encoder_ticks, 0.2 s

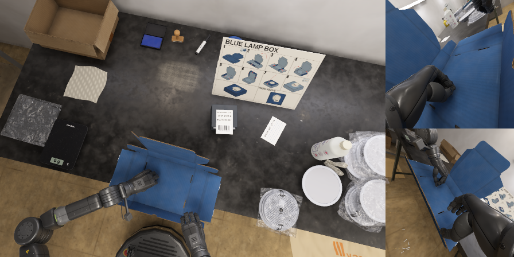R joints 52 55 -39 135 55 -73 30, 434 -150 98, 17 10 -98, 81 55 19, 50, tips 15 14 124, 21 79 125, 4 79 125, -13 80 122, -27 81 109. L joints 74 37 -75 96 65 -42 9, 568 44 16, 15 -18 -97, -62 75 -24, 0, tips 13 -48 122, 22 -51 126, 4 -50 124, -13 -51 121, -28 -52 109. Torso joints 205. Base. Camera 601 -127 1113, 22 5 -97, 22 -98 0
2642,2675,1602,3585,2670,1217,2392,50,15,14,124,21,79,125,4,79,125,-13,80,122,-27,81,109,2893,2474,1192,3141,2791,1574,2145,0,13,-48,122,22,-51,126,4,-50,124,-13,-51,121,-28,-52,109,205,0,0,2048

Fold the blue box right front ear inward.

2640,2734,1630,3538,2809,1279,2254,50,16,13,124,21,79,125,4,79,125,-13,80,122,-27,81,109,2888,2471,1187,3134,2790,1576,2141,1,17,-61,116,20,-39,121,4,-45,122,-13,-51,121,-28,-52,109,204,0,0,2048
